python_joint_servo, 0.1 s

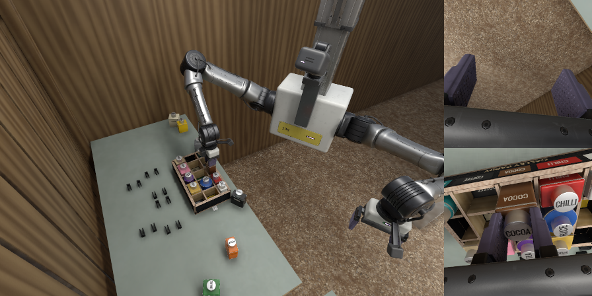R joints -37 129 21 129 102 -54 86, 392 -319 138, 0 -1 -100, 51 86 -1, 30. L joints 116 52 -97 92 106 -103 41, 529 330 334, 0 0 -100, 0 -100 0, 94. Torso joints 241. Camera 1013 119 961, -61 -37 -70, -52 86 0
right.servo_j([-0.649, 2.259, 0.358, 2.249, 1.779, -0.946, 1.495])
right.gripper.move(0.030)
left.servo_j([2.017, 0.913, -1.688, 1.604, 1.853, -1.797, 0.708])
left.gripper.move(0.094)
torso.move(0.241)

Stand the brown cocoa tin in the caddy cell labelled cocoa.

right.servo_j([-0.702, 2.269, 0.349, 2.246, 1.726, -0.902, 1.527])
right.gripper.move(0.001)
